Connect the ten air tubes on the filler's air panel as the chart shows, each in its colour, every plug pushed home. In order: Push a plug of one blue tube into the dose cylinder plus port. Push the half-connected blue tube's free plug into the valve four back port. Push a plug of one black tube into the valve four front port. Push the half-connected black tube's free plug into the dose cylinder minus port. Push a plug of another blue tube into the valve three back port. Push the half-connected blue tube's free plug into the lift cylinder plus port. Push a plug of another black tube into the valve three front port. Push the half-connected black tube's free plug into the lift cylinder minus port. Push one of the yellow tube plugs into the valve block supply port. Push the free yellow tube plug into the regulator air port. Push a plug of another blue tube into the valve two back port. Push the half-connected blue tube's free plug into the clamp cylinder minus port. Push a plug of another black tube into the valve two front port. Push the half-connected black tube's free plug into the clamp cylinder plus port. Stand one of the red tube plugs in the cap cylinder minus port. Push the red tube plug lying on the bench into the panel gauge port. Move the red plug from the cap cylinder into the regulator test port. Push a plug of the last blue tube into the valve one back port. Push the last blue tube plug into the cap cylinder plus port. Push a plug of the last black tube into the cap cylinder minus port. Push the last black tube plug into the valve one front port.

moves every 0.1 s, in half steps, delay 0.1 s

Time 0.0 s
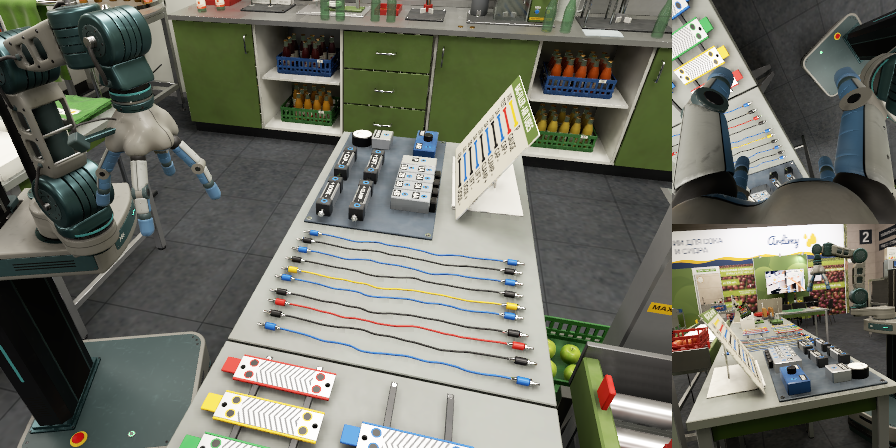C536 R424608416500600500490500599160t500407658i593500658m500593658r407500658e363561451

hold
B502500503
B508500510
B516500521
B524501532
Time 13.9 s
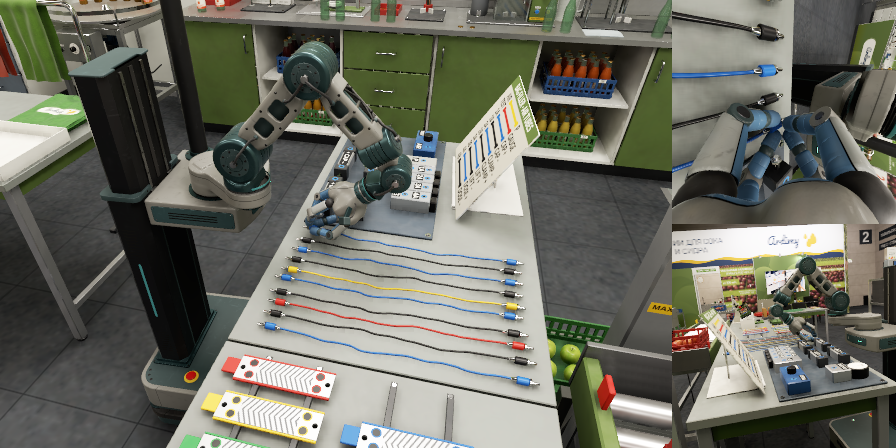C536 R485674487425564518472446580013t500480657i511500654m500512654r481500657e487577483

R503474501500512500500m500499499
R504452500500524500500
R505434502498538496500t500507497i497500498m500497498r509500496
R510426507497548493500t500508496i495500497m500495497r512500494
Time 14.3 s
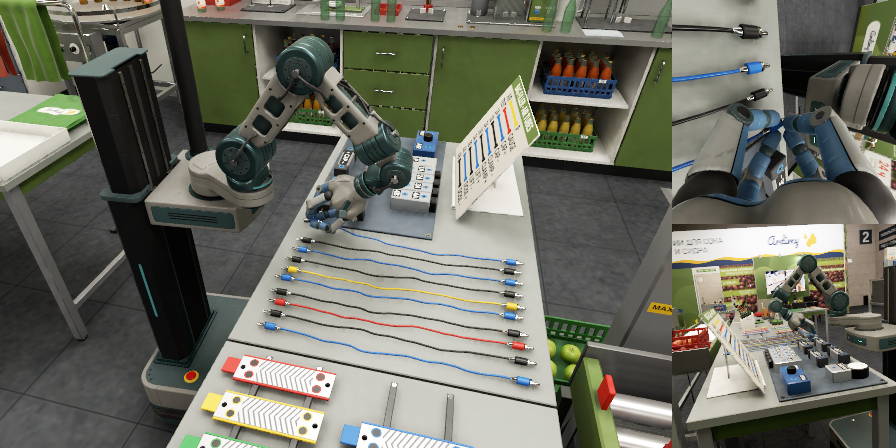C536 R486665487430565529485447584013t500480657i511500654m500512654r482500657e482572483

R511424510491552484500t500510495i493500496m500493496r514500493e437458531
R511426515483554477500t500511495i491500495m500491495r516500492e423460559
R508432518475556474500t500512494i490500494m500490494r518500490e420464586
R509440525471556474500t500513494i489500494m500489494r519500490
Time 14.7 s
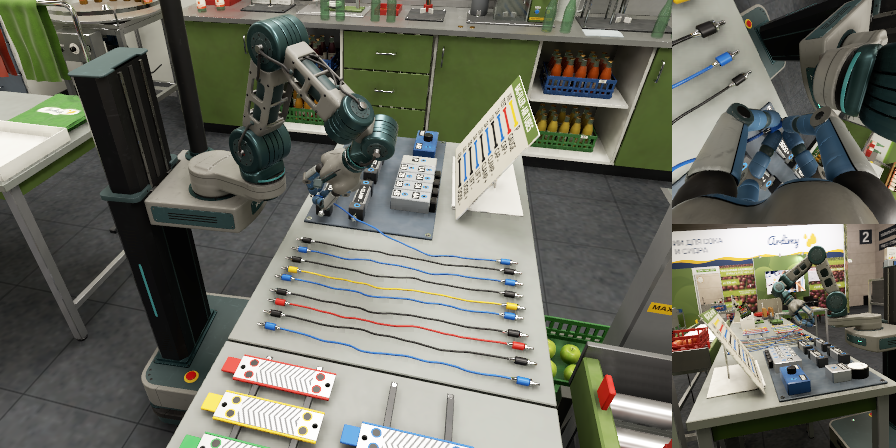C536 R489650491457580543512458590011t500480657i510500653m500510653r483500656e466563495

R513448529467554475500r518500490
R512454532464552479500
R513460538461552482500
R514466542460550485500
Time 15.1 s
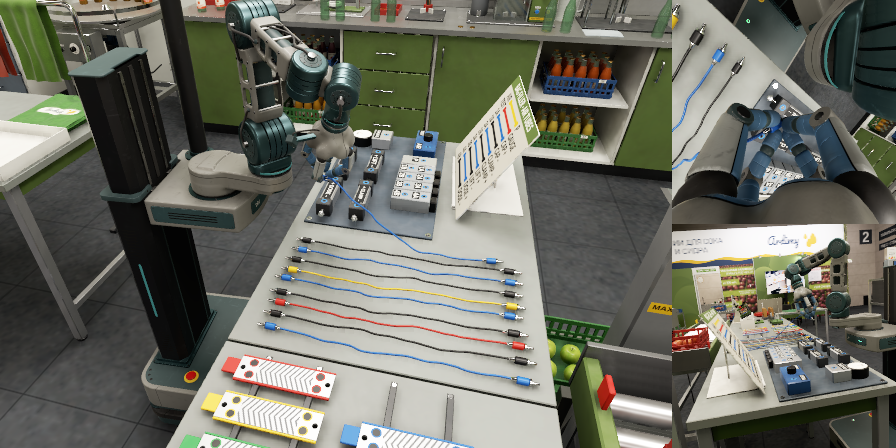C536 R493640497488595529542478588011t500480657i509500653m500510653r484500656e452562522

R513476538465542490500
R512488532472532495500
R510494528476528500500e425526518
R510494528476526500500e423522489
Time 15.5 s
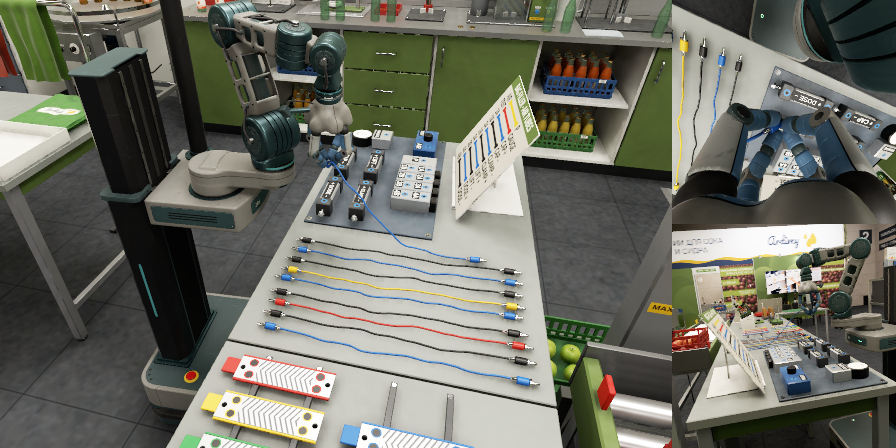C536 R495636504499600508564495577011t500480657i509500653m500510653r484500655e437568536

R510494528478524499500
R510498528478522501500
R510500528478522501500r516499492
R510502528477520502500
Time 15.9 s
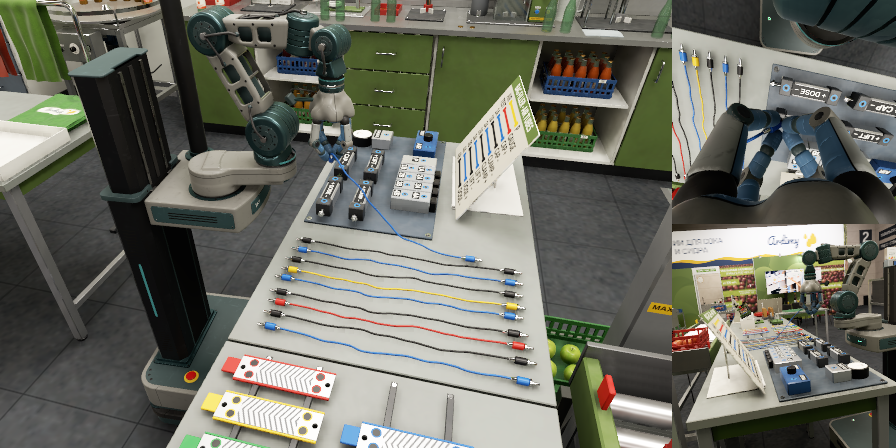C536 R497636510499600493577505564011t500480657i509500653m500510653r484500655e429569532

R515508537472526506500
R522516554463536510500
R531526569454544514500r517500491
R534538577454544519500
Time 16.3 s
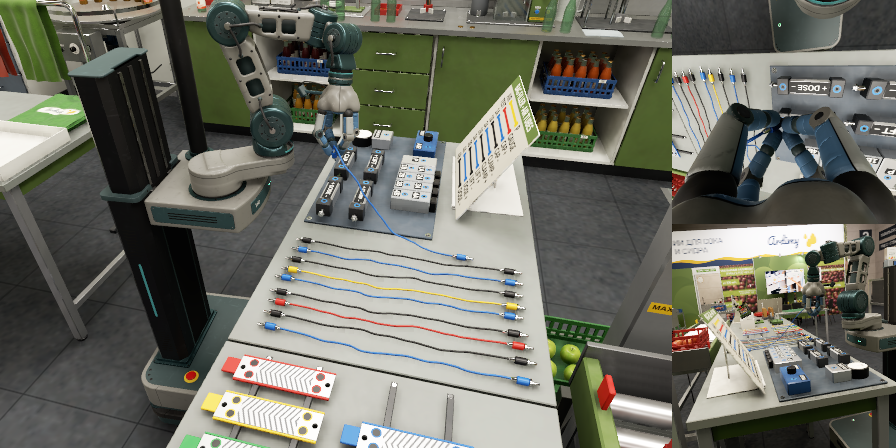C536 R501638520489595470589523539011t500480657i509500653m500510653r484500656e445562538

R535544572459540521500
R530546561465532520500
R523546551472522517500
R518542540479510512500
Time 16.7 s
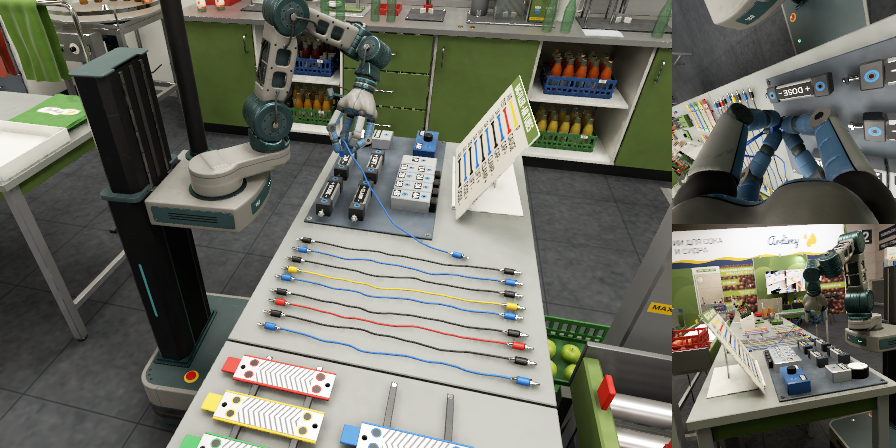C536 R507648533467581451590542508011t500480657i509500653m500510653r485500656e475566557

R511532526488502508500
R505514511t500512494i492500495m500492495r514500492
R501502502t500510495i494500497m500494497r512500494
Rt500506497i501500500m500501500r506500497
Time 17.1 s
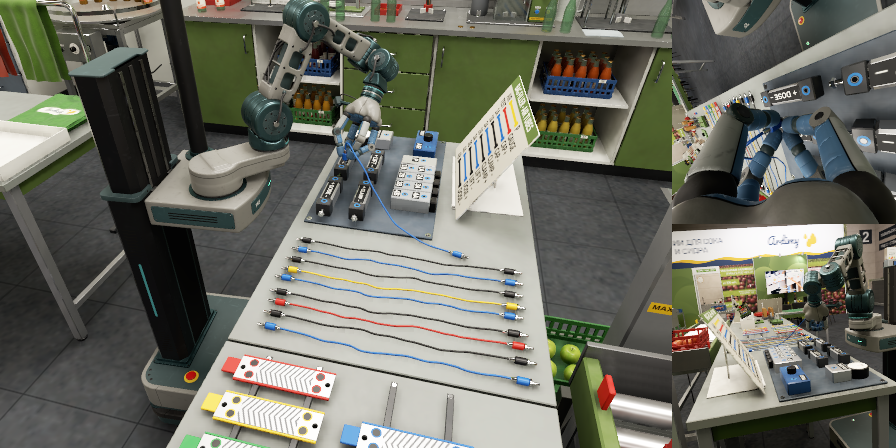C536 R508652537463576447589545504012t500480657i510500653m500510653r484500656e481570562

Rr505500497
hold
hold
hold
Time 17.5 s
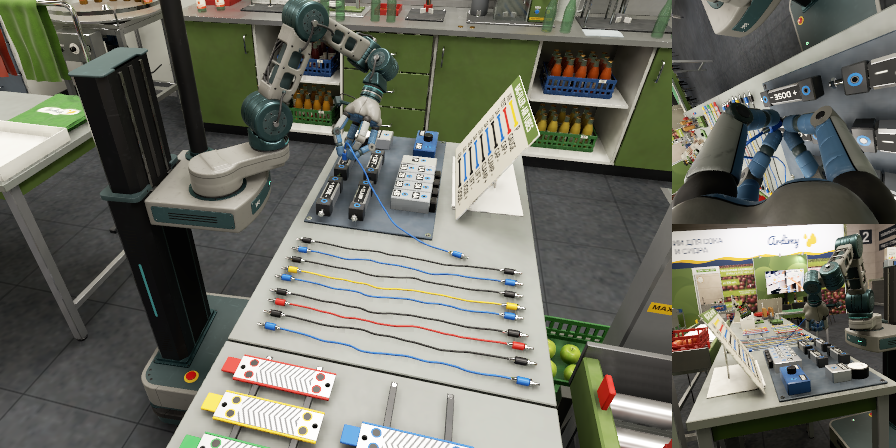C536 R508652537464577447589545505014t500479657i511500654m500512654r483500656e480570562

R482510513
R466524522i497500499m500498499r507500497
R466538522t500508496i496500498m500496498r508500496
R479546516t500510496i494500497m500494497r511500495
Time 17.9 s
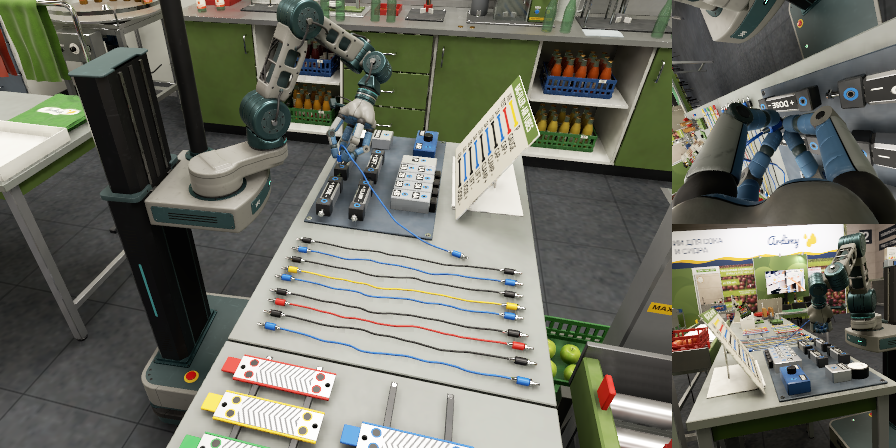C536 R503656540464576447589545504014t500479657i511500653m500512654r484500656e476568564

R490544507t500511495i492500496m500492496r513500494
R497532503502498499500t500512494i491500495m500491495r515500492
R500520500t500514494i489500494m500489494r517500491
R500512500t500515492i487500492m500487492r518500489
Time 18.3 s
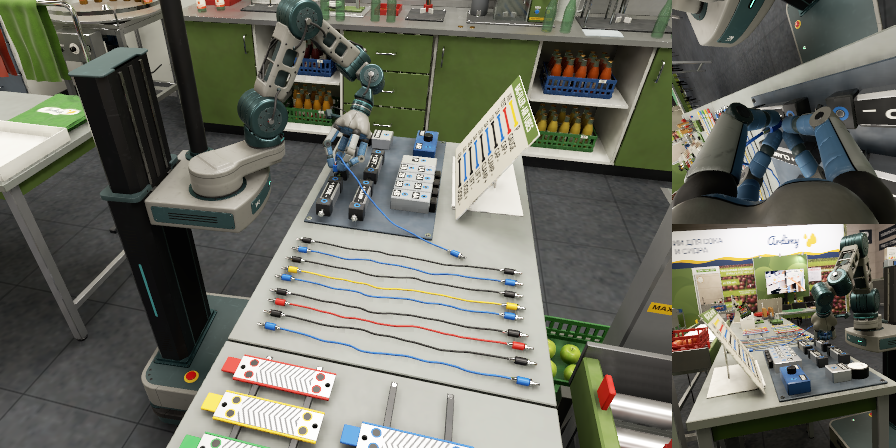C536 R502664541464576447589546505012t500479657i509500653m500510653r485500655e477569566

R500508500t500513494i491500495m500491495r515500492
R500506500t500508497i498500499m500497499r508500496
R499504498t500507498i499500500m500499500r505500498
R499504498t500507497i499500499
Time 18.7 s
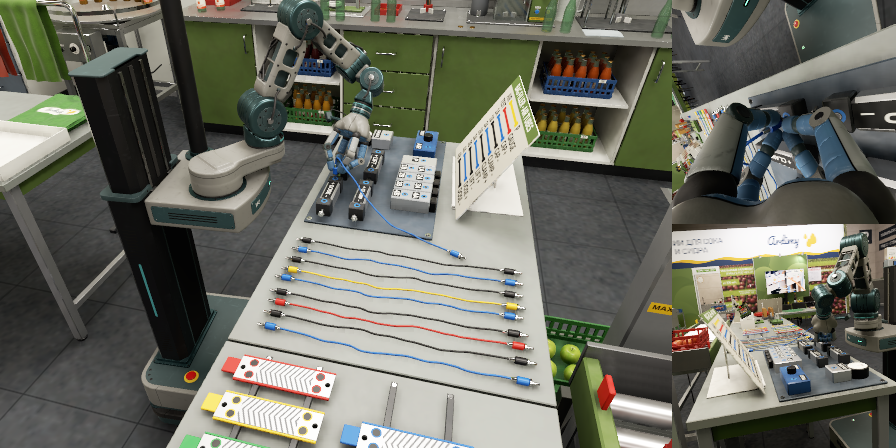C536 R502665541464577447589545505013t500479657i510500654m500511654r485500655e477570566

R500506500i499500499r506500497
R500506500
Rt500509496i496500498m500496498r509500496
Rt500510495i493500496m500494496r511500494
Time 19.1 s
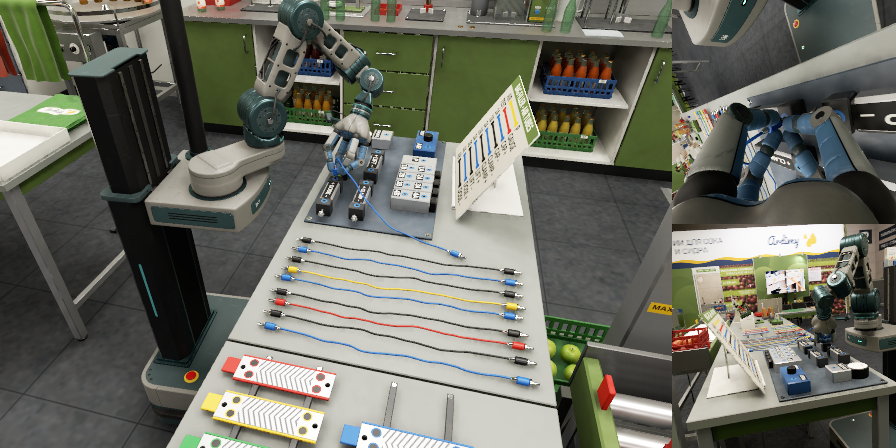C536 R502666541464577447589545505013t500479657i511500654m500511654r484500656e477570566

Rt500512494i491500495m500491495r514500493
Rt500513494i490500494m500490494r516500492
Rt500514493i488500493m500488493r517500490
Rt500518491i483500489m500483489r523500486
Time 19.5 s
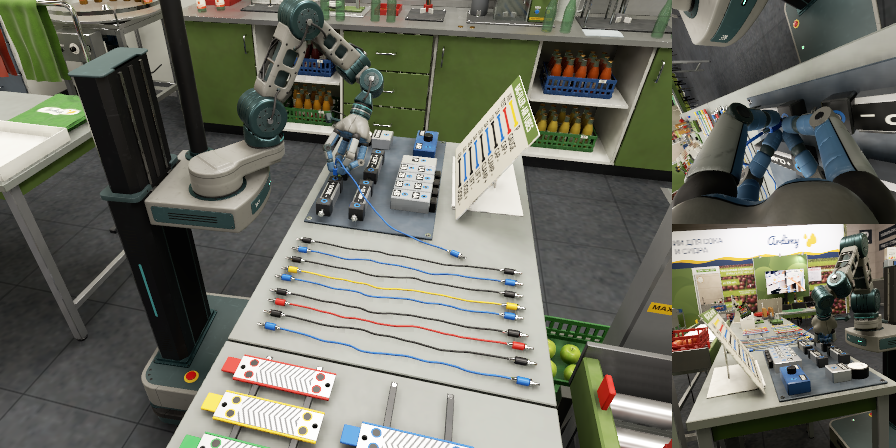C536 R502666541464577447589545505012t500480657i509500653m500510653r485500655e477570566

R500504500t500522488i478500485m500478485r527500482
R500506500t500522487i478500484m500478484r528500481
R502508499m500478484
R500506500502500499500t500522487
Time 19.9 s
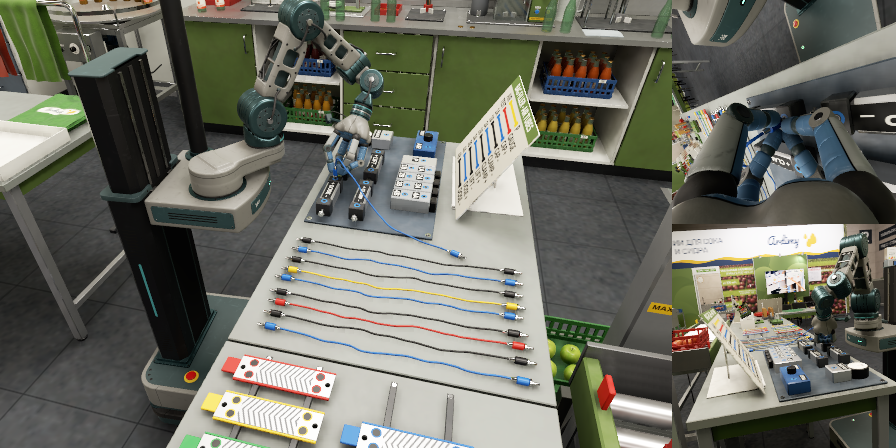C536 R502667541464577447589545505010t500480656i508500652m500509653r486500654e478570566

R499504498508500494500
R499500498515500489500t500522488i479500485r526500482
R499500498517500488500t500516492i488500492m500487491r518500489
R499498498518500487500t500505498i503500501m500502501r503500499
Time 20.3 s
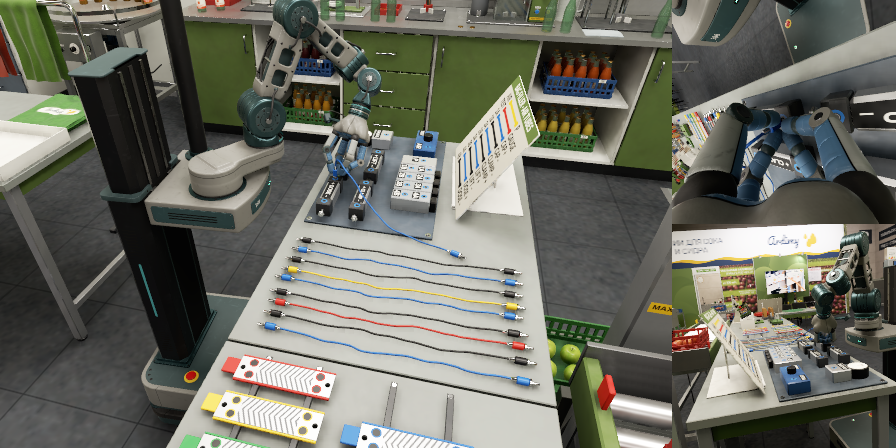C536 R501667541468583453591540508011t500480656i508500652m500509653r486500654e472567562

R499496498525500482500t500499501i513500505m500512505r493500503
R497492497530500478500t500498501i513500505m500512504r491500503
R494490496531500477500r491500503
R493490494530500480500r492500502
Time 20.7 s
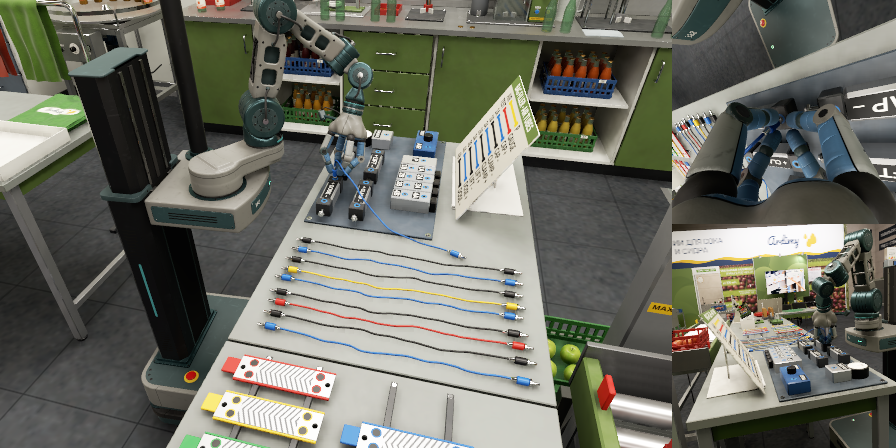C536 R501666541481594471596524515024t500477658i520500657m500520657r479500657e458562554

R496494495518500487500r495500502
Rr499500501
R501500502r502500500
Rt500506500i495500500m500496500r507500499
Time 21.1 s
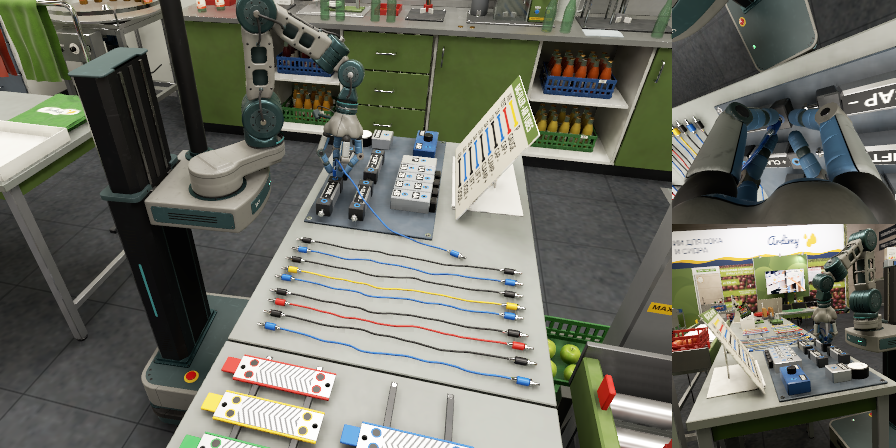C536 R501665541486597478597518517026t500477658i522500658m500522657r475500659e452561551

Rr507500499
Ri495500500r504500500
Rt500503499m500499500r504500499
Rt500512494i486500493m500487494r518500492
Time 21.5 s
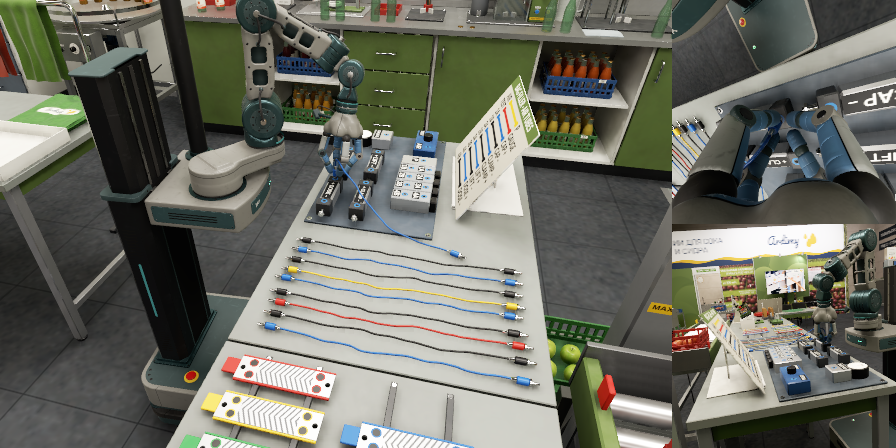C536 R501665541486597478597518517019t500481659i517500658m500518657r478500659e451561551

Rt500519490i477500486m500477487r528500485
hold
R500506500t500515492i488500493m500488493r524500487
R500510500t500513494i491500495m500490495r521500489
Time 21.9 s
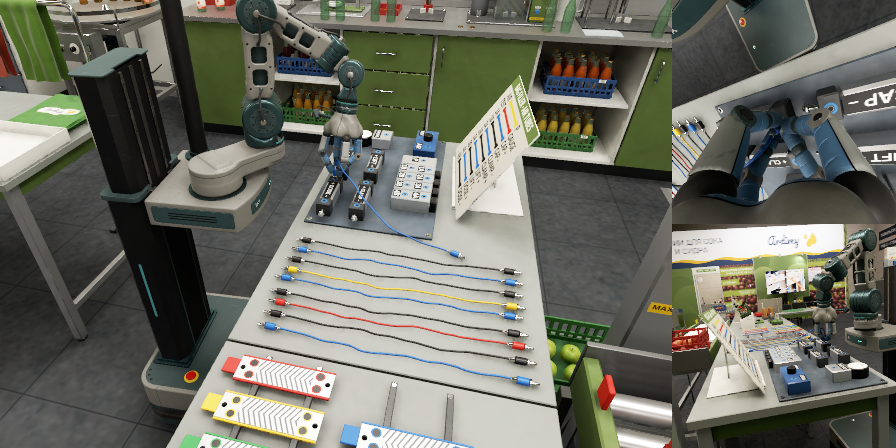C536 R501665541486597478597518516008t500483657i508500653m500510653r480500658e452561551

R499512498t500512494i492500495m500492495r520500489
R499514498i492500496m500492496r519500490
R499516498t500511495i493500496
R499518498
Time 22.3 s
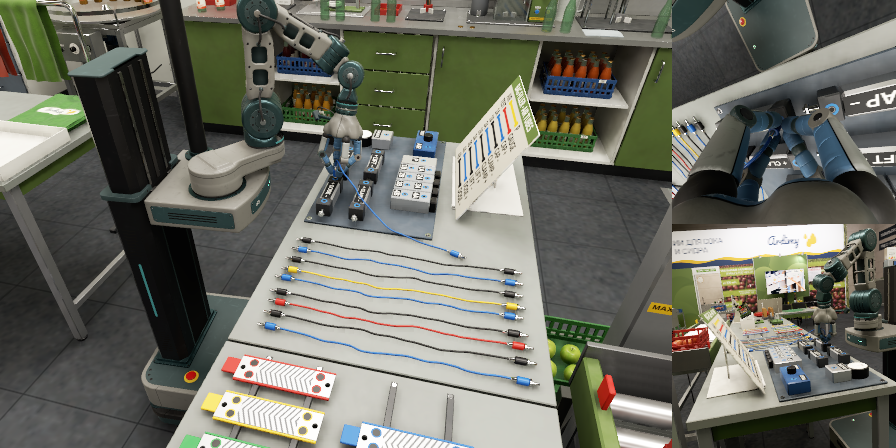C536 R501667541486596478597518516009t500483657i509500654m500511654r480500658e452561551

R499518498t500512494i491500495m500491495r521500490
R499516498
hold
Rt500513494i490500494m500489494r521500489
Rt500514494i488500493m500488493r523500488
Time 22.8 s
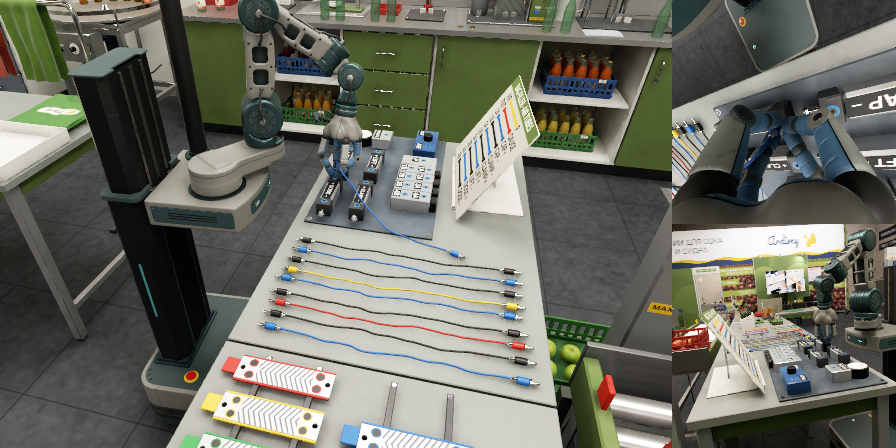C536 R500667541486596478597518516009t500483657i508500653m500511654r480500658e453561552

Rt500515493i488500492m500487492r524500487
hold
R501508497t500510495i494500496m500493496r518500491
R501504497t500499499i507500502m500505501r505500497
R501504497t500494501i515500504m500512504r497500500
R499504498t500493501i514500504m500512504r496500500
Rt500494501m500509503
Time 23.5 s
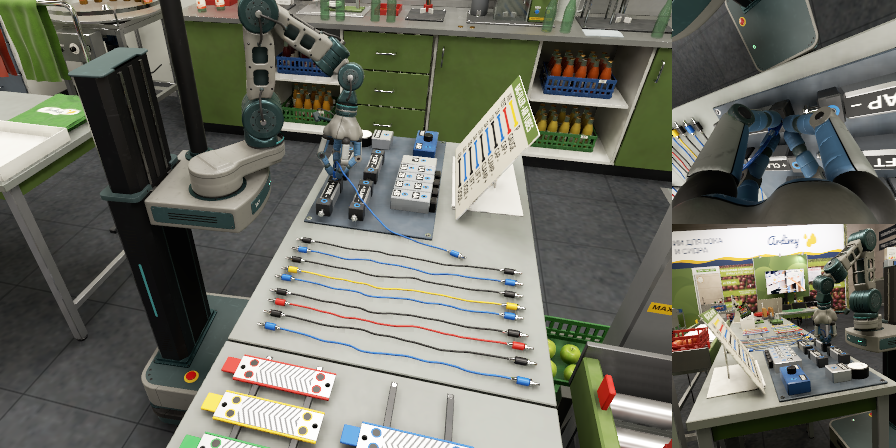C536 R501667541486597478597518516022t500478657i519500656m500519657r478500657e453562551

Rr497500500
Rt500499500m500502500r499500500
R500494500t500498500i504500500m500504500r497500500
R502474499i504500500
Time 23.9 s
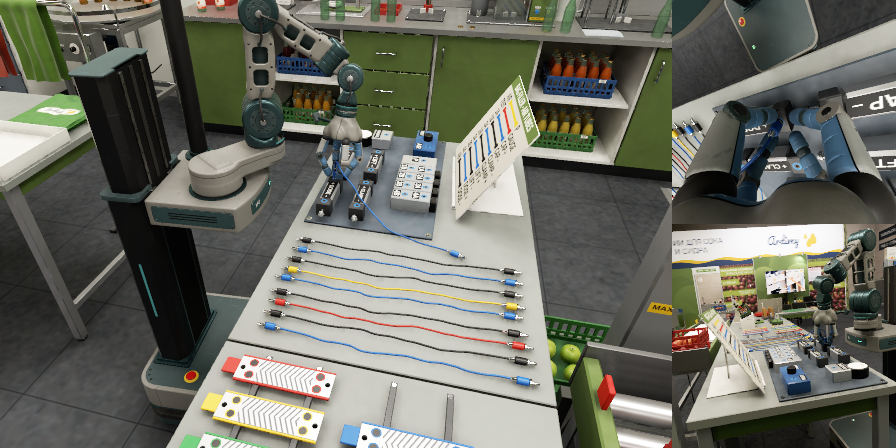C536 R500667541486597478597518516030t500475658i523500658m500524658r475500658e452561551

R506450499502502499500
R514424498502508499500
R528410494504516498500
R549414482509532491500
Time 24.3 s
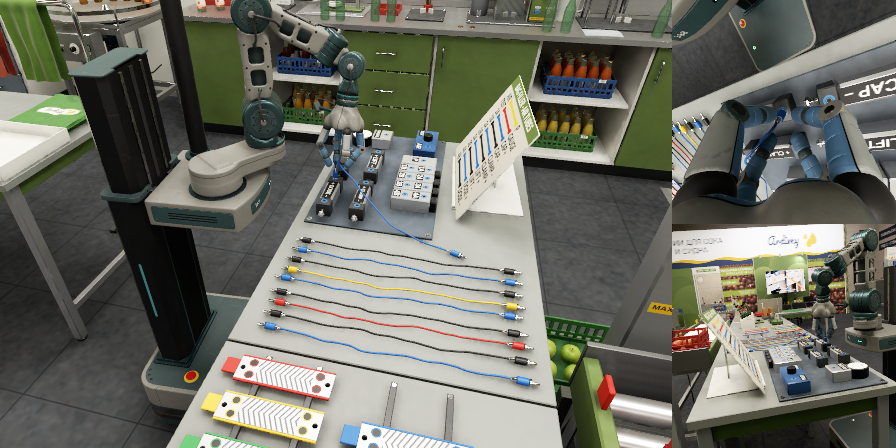C536 R503655540486597480598517513035t500473658i527500658m500527658r473500658e447561549

R565432464515546485500
R572458446522550477500
R571480433525550467500
R565494420522550462500
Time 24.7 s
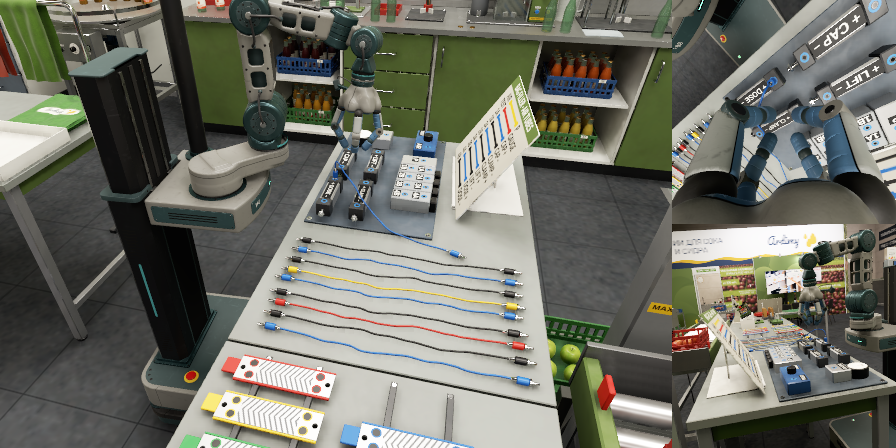C536 R517642533495600496598504483035t500473658i527500658m500527658r473500658e450561545

R562504413521548458500
R561512407518548457500
R559516401513548457500
R555518398508548459500
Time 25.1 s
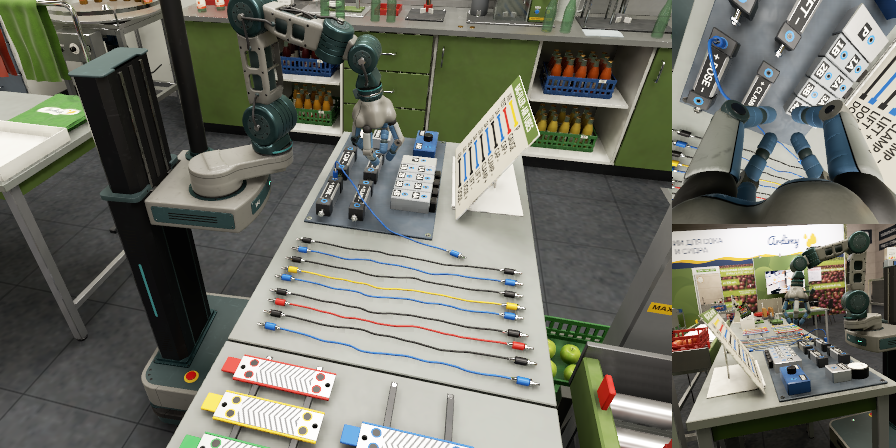C536 R531643514525597506584481449035t500473658i527500658m500527658r473500658e453561540

R553520397504546461500
R550520396501544462500
R549518395497544464500
R547518394493546466500
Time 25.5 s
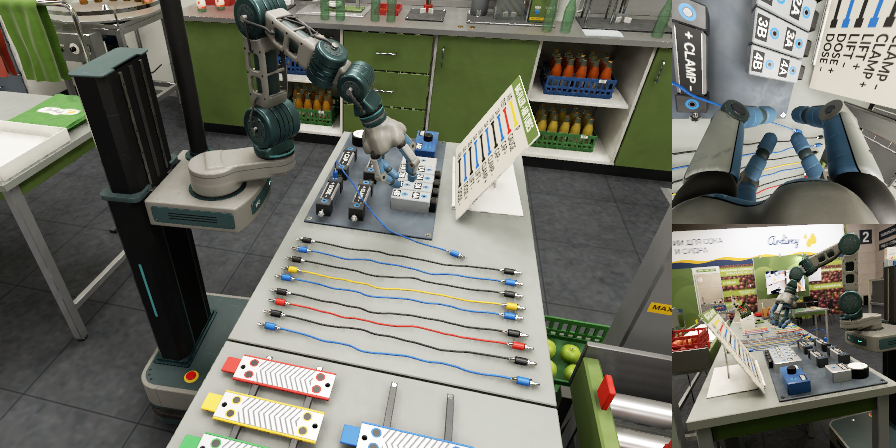C536 R543647492550586496555464425035t500473658i527500658m500527658r473500658e459561533

R546518396492546467500
R543518400488546468500
R539520406486544469500
R534524424485542472500
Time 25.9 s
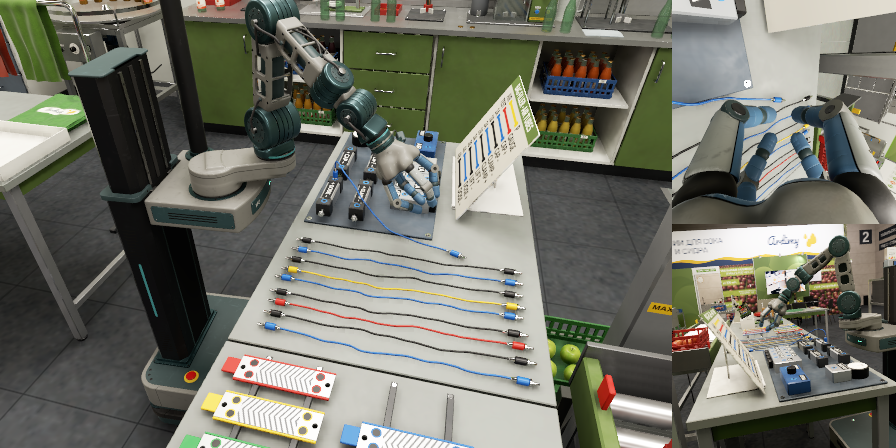C536 R554651470564572472518451415035t500473658i527500658m500527658r473500658e468563524

R526530440485536476500
R516534467488522483500
R508534483491512489500
R503522492
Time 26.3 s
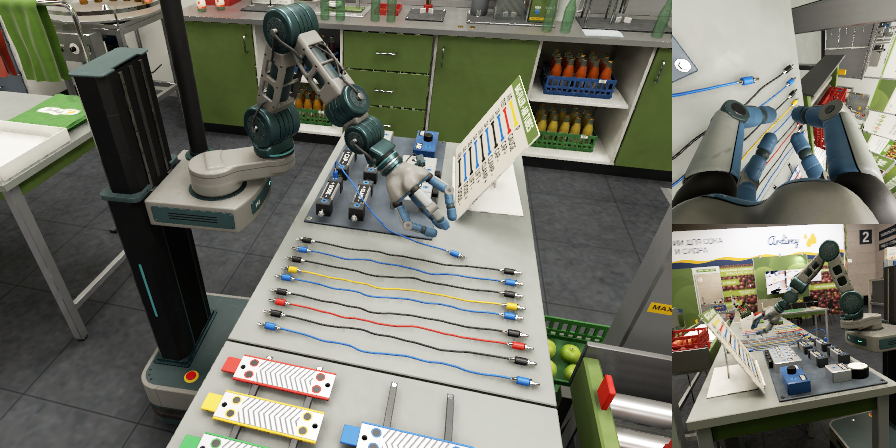C536 R559657459565559453493443418035t500473658i527500658m500527658r473500658e477567520

hold
hold
hold
R519512513
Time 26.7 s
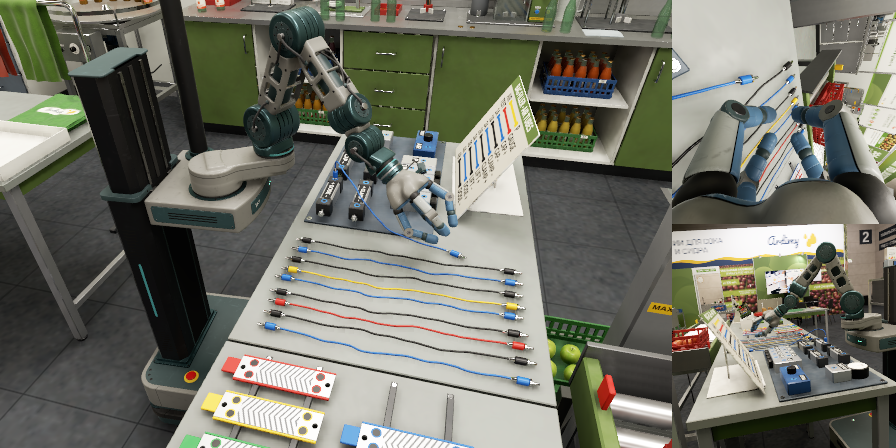C536 R559659458566557451490442419035t500473658i527500658m500527658r473500658e478567520

R537526525500498500500
R550540533500496500500
R550550528500494500500
R537556519
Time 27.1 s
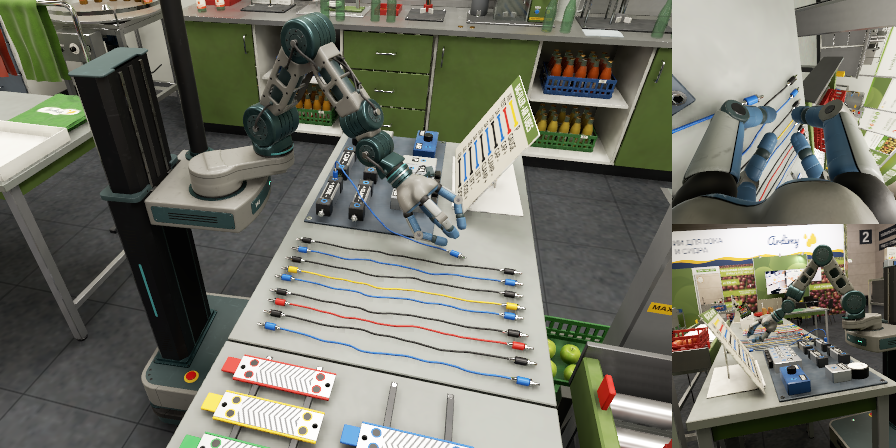C536 R568666464567557453493442419035t500473658i527500658m500527658r473500658e487572519

R524556509502498499500e539538489
R511546504
R503534501t500506500i495500500m500494500r505500500
R499524498
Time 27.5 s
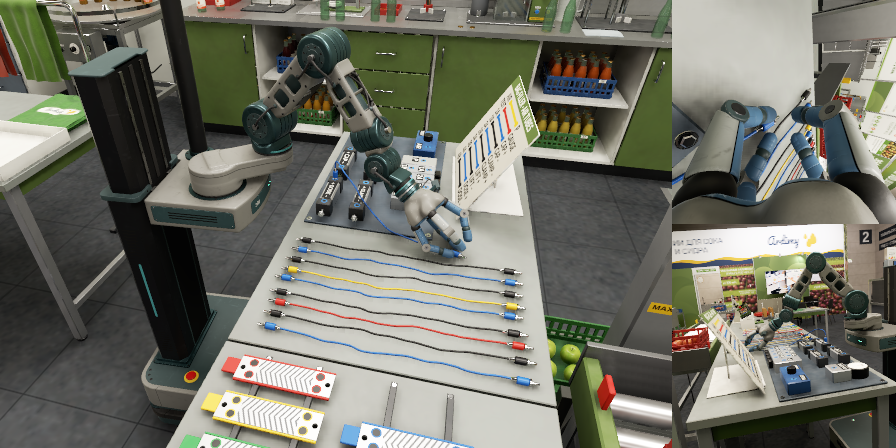C536 R572676465567558454493442419033t500474658i526500658m500526658r474500658e494579517

R499516498t500506500i495500500r505500500
R498514501t500505500i495500500m500495500r504500500
R498518501t500502499i497500498m500496498r502500499
R500518500t500506497i490500495m500490495r509500496
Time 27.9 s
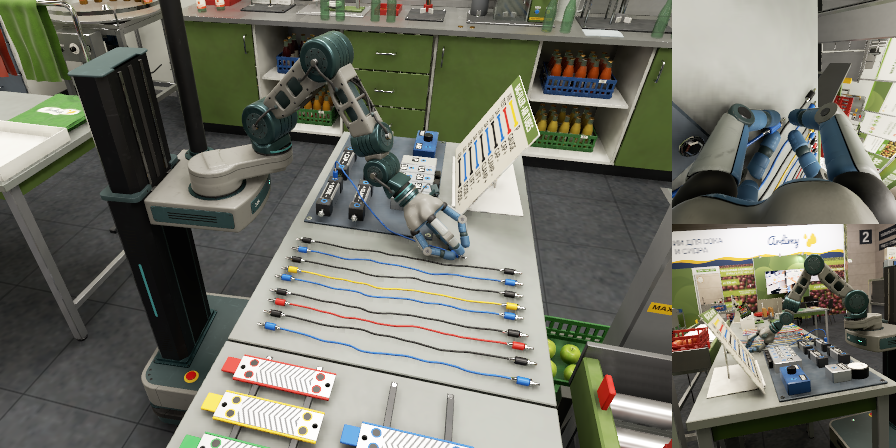C536 R572678465568557453493442419020t500481658i520500657m500519657r480500657e495580516

R500516500501500502500t500510494i484500491m500484491r515500492
R498512501t500511494i484500491m500484491r517500491
R498492501i490500495m500490494r516500492
R498472501m500493496
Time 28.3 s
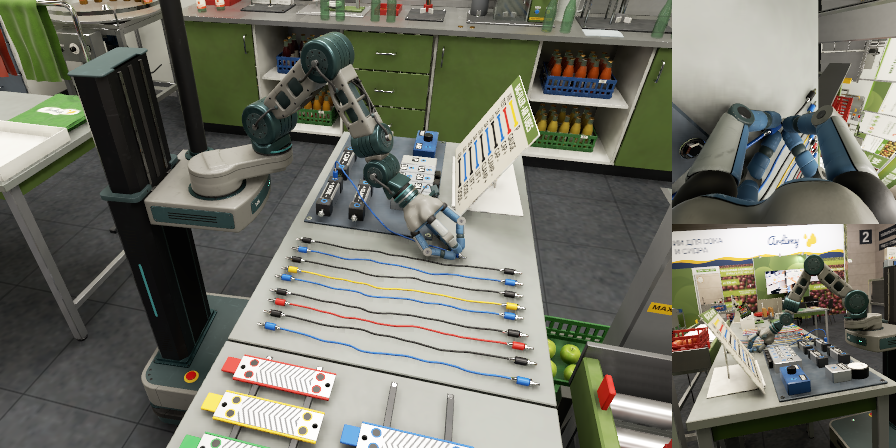C536 R571678465567557454493442419009t500482656i511500652m500509652r481500656e495580516

R500468500t500508496i496500498m500496498r513500494
Rt500504498i501500501m500501501r507500497
Rt500503499i503500502m500503502r505500498
hold
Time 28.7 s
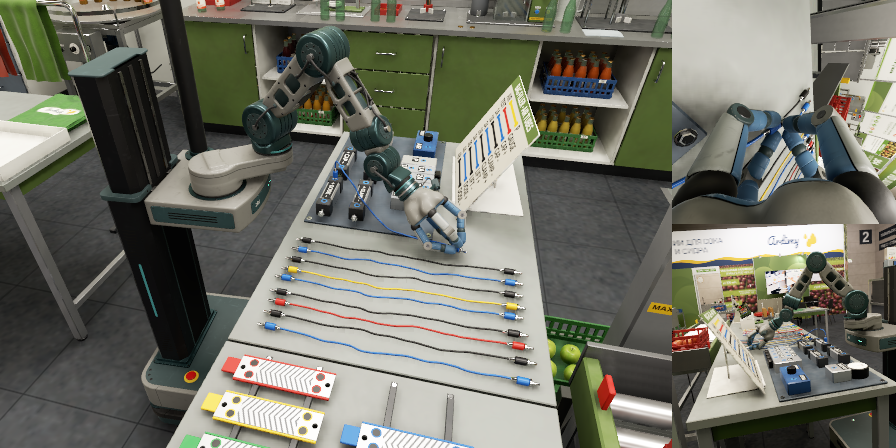C536 R572674465567557454493442419012t500481656i512500653m500511653r481500656e493577518

R500496500i501500500m500501500r506500497
R498476501502500504500t500505498
R497452503506500508500
R489426514511500515500t500506497i499500499m500498499r508500496
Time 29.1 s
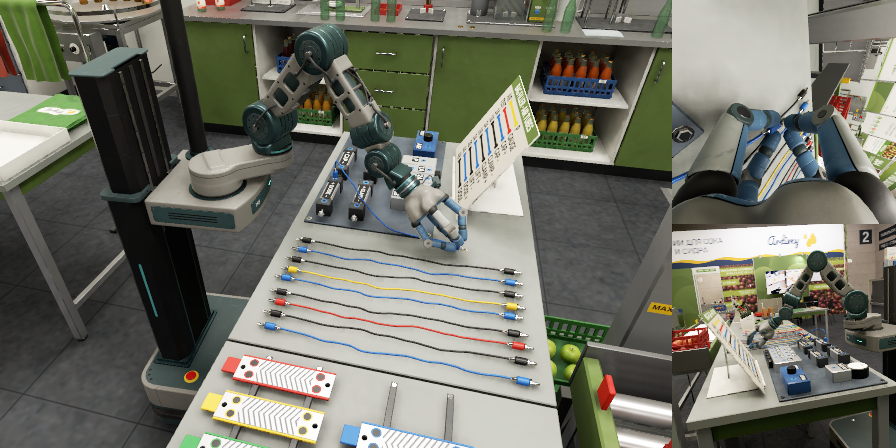C536 R571669466566560455495443418013t500481657i513500653m500512653r481500656e489574520

R479416527515502519500
R462434552520512526500t500507497i497500499m500496499r510500496
R448464574525524531500t500508496i495500497m500495497r512500494
R448492578528538533500t500509495i493500496m500493496r514500493
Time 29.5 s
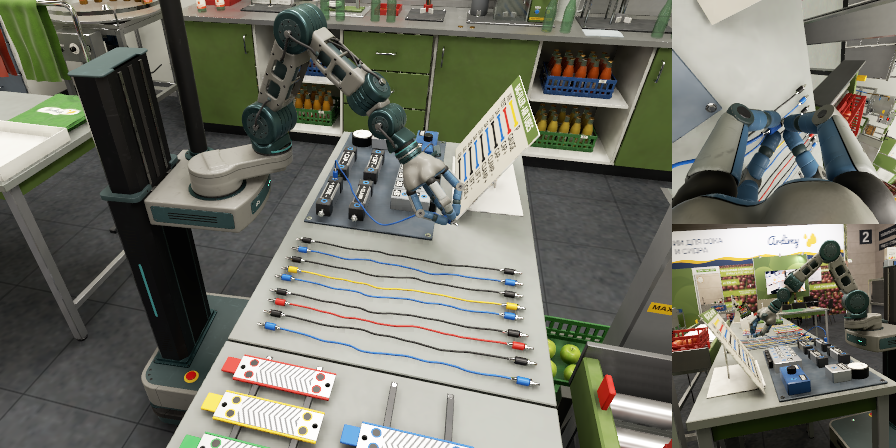C536 R563656476550576459497455411011t500481656i512500653m500511653r481500656e478566531

R453506571532546532500t500511495i492500496m500492495r516500492
R462510563535548530500t500512494i491500495m500491495r517500491
R469508558539546528500
R475506551545544526500
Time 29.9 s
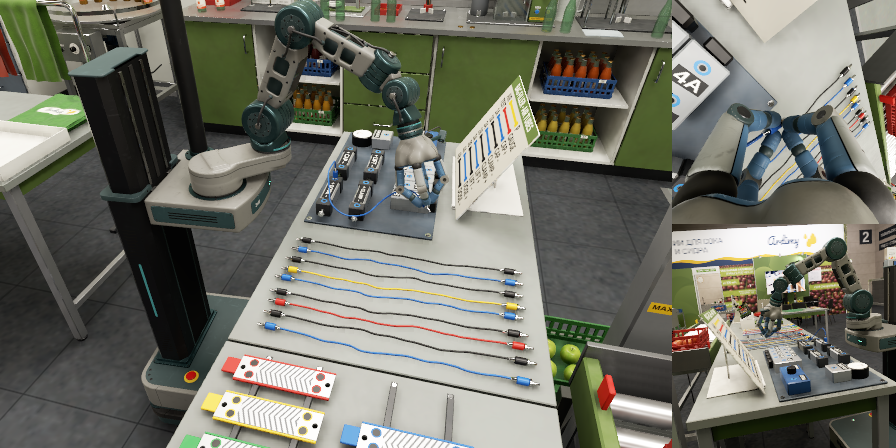C536 R553658490519593470474475407008t500482656i511500652m500509652r482500656e480567535

R481502546548542524500
R486496541551542521500
R491494539553540516500
R493490534553538511500
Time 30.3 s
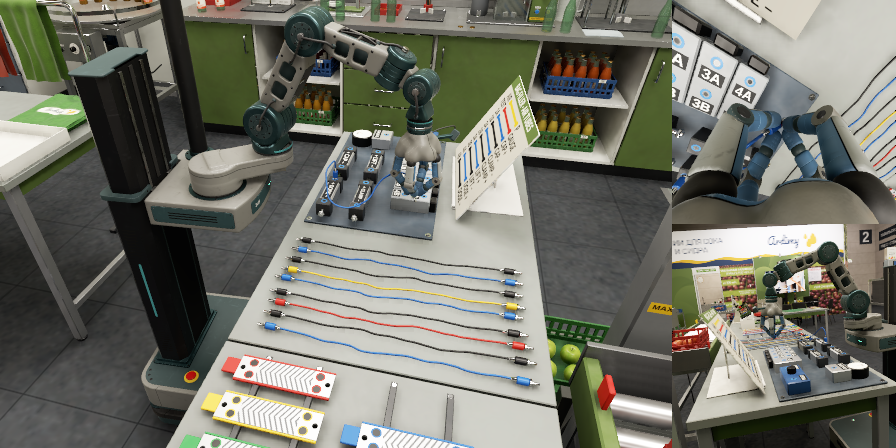C536 R549658501500600502448502415008t500482656i511500652m500509652r482500656e486570526

R496486530552536509500
R497484528553536505500
R496484526553536500500
R497482523549532498500
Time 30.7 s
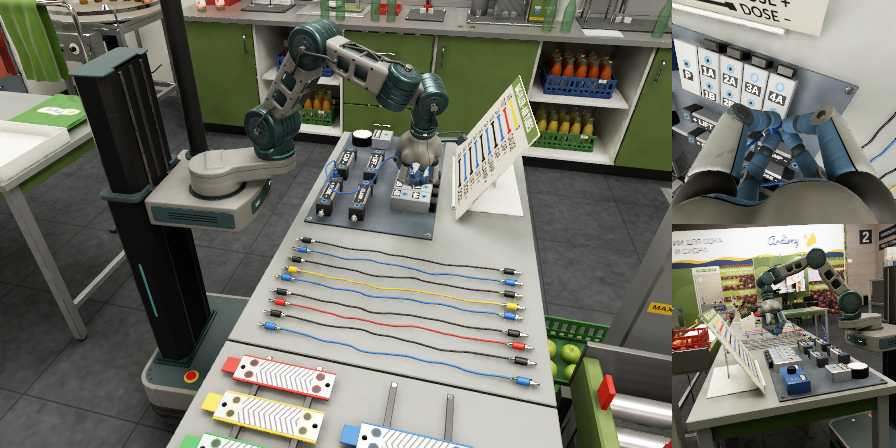C536 R549654508501593536428526436008t500482656i511500652m500509652r482500656e489573508

R500484520542530496500
R502492514531526497500
R500498511521522497500
R501500506513514499500t500510496i494500497m500494497r515500493
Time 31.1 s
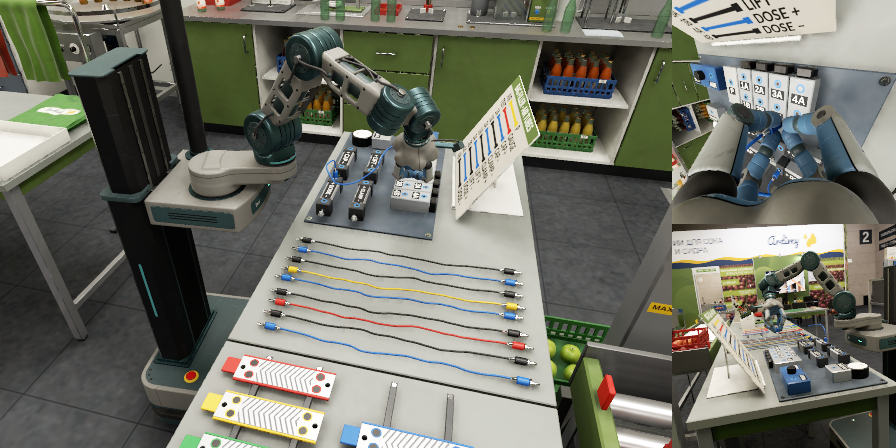C536 R549651512512583554418539458008t500482656i511500652m500509652r482500656e488573500

R501500502t500506498i499500500m500500501r509500496
R502500499502502499500t500504499i502500502m500502502r506500498
R500500500t500505498i501500501m500501501r507500497
hold
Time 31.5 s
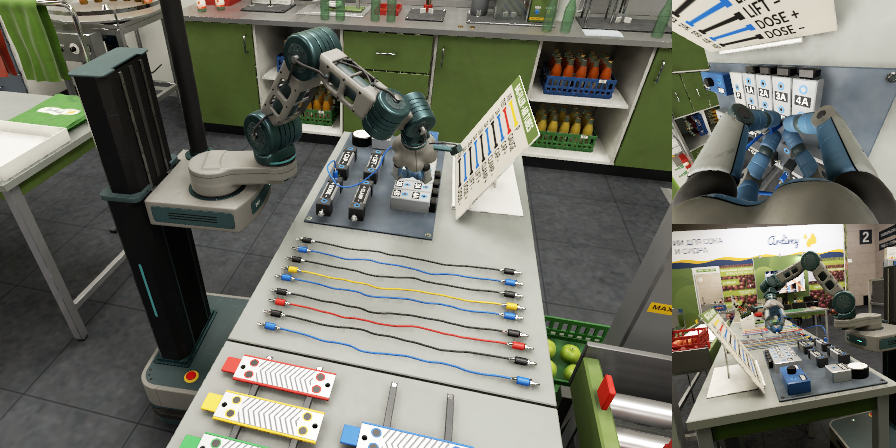C536 R550651512514582556417540461011t500481657i513500654m500511654r481500656e487573500

hold
hold
R524510494
R543522487t500507497i498500499m500498499r509500496
R543540487
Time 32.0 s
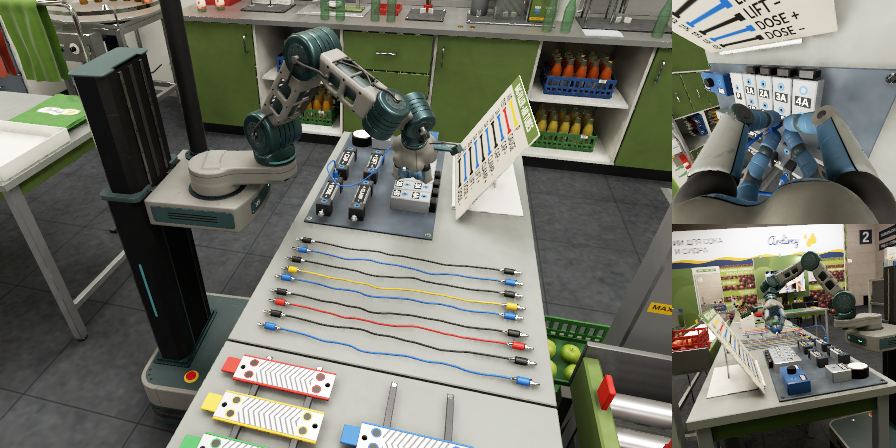C536 R553653511514582556417540461012t500481657i513500654m500511654r481500656e491576497

R527548492t500508497i495500498m500496498r511500495
R512544497499500498500t500510496i493500497m500494497r514500494
R504534500t500511495i491500495m500492495r516500492
R500522500t500513494i490500494m500490494r518500491
